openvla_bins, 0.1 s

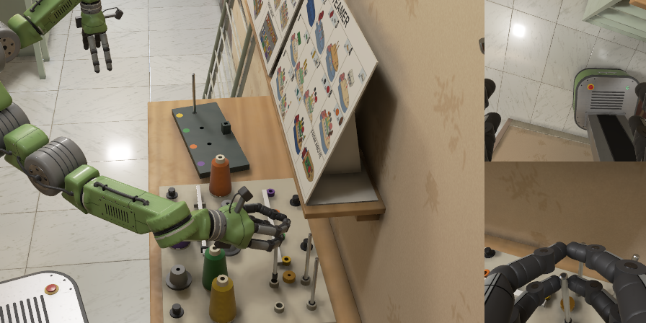R 75 133 1400, 81 7 58, 45 55 -70, 0, tips 18 -5 146, 18 8 146, -18 9 146, -18 -11 146. L -437 -319 2058, -2 79 61, 38 57 -73, 126, tips 18 74 147, 18 -74 147, -18 -74 147, -18 74 147. Base. Camera 1144, 1 -79 -61

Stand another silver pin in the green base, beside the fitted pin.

127 118 132 128 128 128 0 128 128 128 128 128 128 128 128 128 128 128 128 128 128 128 128 128 128 255 128 128 128 128 128 128 128 128 128 128 128 128 128 128 128
